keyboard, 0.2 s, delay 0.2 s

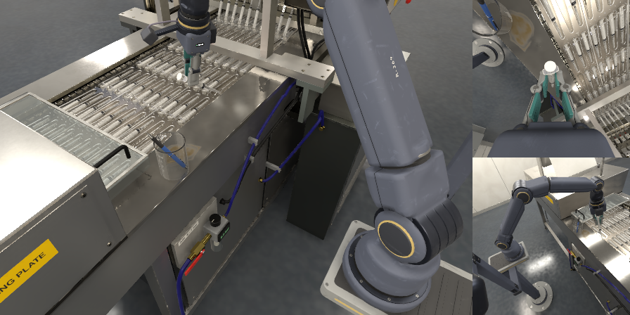R -103 404 671, -14 98 14, -45 -19 87, 12. Camera 1503, 0 71 71, 100 -1 0

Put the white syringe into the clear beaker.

> a13 r12 s27 k3 e4 j7 x4
